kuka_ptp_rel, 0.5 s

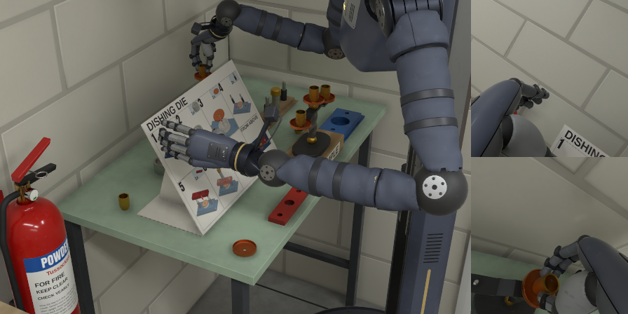R joints -4 25 16 107 0 -81 44, 439 -488 172, 1 -1 -100, 60 -80 1, 18, tips 13 31 123, 23 63 124, 6 64 124, -10 41 59, -22 40 54. L joints -9 42 -23 113 19 7 82, 474 135 304, 36 -91 -18, -90 -29 -32, 96, tips 15 12 123, 21 -106 124, 4 -106 125, -13 -107 122, -28 -104 102. Torso joints 944. Base. Camera 447 1398 989, -5 -86 -51, -100 6 -2

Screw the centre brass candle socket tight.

R: PTP_REL {A1 16.65, A2 -10.84, A3 0.35, A4 -13.04, A5 -27.27, A6 -22.81, A7 31.96}
R: GRIP(0.0)
R: SET_thumb({thumb_x -1.9, thumb_y -9.2, thumb_z 5.4})
R: SET_index({index_x 1.2, index_y 4.0, index_z 2.4})
R: SET_middle({middle_x 0.6, middle_y 3.8, middle_z 1.8})
R: SET_ring({ring_x 0.1, ring_y 0.0, ring_z -1.4})
R: SET_little({little_x -0.4, little_y 0.8, little_z -1.0})
L: PTP_REL {A1 -0.36, A2 -0.04, A3 0.19, A4 0.24, A5 -0.05, A6 0.09, A7 -0.12}
